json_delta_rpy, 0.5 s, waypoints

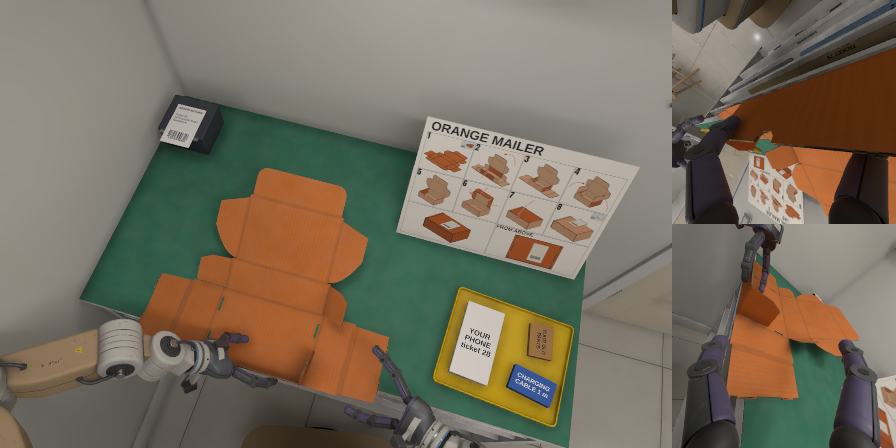R 323 -92 891, 54 81 -23, 70 -28 65, 126, tips 0 -74 146, 0 74 147. L 354 132 839, 16 -58 -80, 69 64 -33, 105, tips 0 62 146, 0 -60 146. Base. Camera 205 -45 1896, 41 4 -91, 10 -100 0

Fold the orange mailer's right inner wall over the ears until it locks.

{"right": {"position": {"x": -4.3, "y": -72.0, "z": -16.1}, "rotation": {"roll": 0.6, "pitch": 2.1, "yaw": -9.1}, "thumb": {"thumb_x": 0.0, "thumb_y": 0.0, "thumb_z": 0.6}, "index": {"index_x": 0.0, "index_y": 0.7, "index_z": -0.2}}, "left": {"position": {"x": 0.2, "y": 1.4, "z": -8.8}, "rotation": {"roll": -0.7, "pitch": 1.9, "yaw": 0.5}, "grip": 0.62, "thumb": {"thumb_x": 0.0, "thumb_y": -12.2, "thumb_z": 1.8}, "index": {"index_x": 0.0, "index_y": 19.7, "index_z": 1.3}}, "base": {"forward": 0.1, "left": -0.3, "turn_left": 0.0}}
